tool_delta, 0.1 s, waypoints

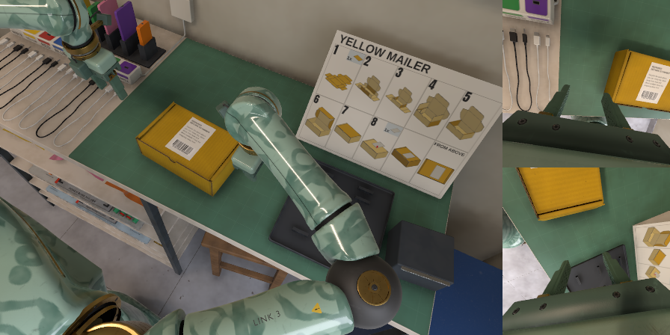R 61 592 390, 14 97 22, 50 -26 82, 60. L -300 592 590, 13 99 7, 84 -7 -53, 60. Base. Camera 747, 6 84 54, 100 -7 0

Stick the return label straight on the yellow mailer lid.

done
